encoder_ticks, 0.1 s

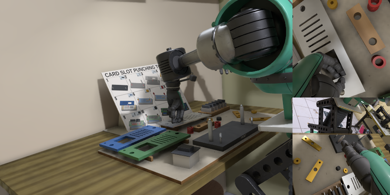R joints 96 56 -86 59 120 -115 -119, 476 -389 1004, -1 0 -100, -65 76 1, 30, tips 56 104 74, 27 143 97, 5 153 102, -18 142 101, -40 123 85. L joints 82 -4 -88 48 75 -87 -30, 520 -26 847, -8 65 -75, -10 75 66, 0, tips 17 -51 116, 23 -66 125, 5 -66 125, -9 -40 58, -21 -40 53. Torso joints 260. Base. Camera -255 831 1178, 72 -67 -18, -69 -72 -9
3140,2685,1069,2724,3409,741,692,30,56,104,74,27,143,97,5,153,102,-18,142,101,-40,123,85,2979,1997,1051,2592,2902,1063,1710,0,17,-51,116,23,-66,125,5,-66,125,-9,-40,58,-21,-40,53,260,0,0,2048

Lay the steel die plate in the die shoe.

3140,2687,1069,2727,3410,742,693,30,56,104,74,27,143,96,4,153,102,-17,145,98,-39,123,85,2979,2011,1058,2611,2905,1068,1713,0,20,-67,108,21,-45,116,5,-46,114,-9,-41,57,-21,-41,52,260,0,0,2048
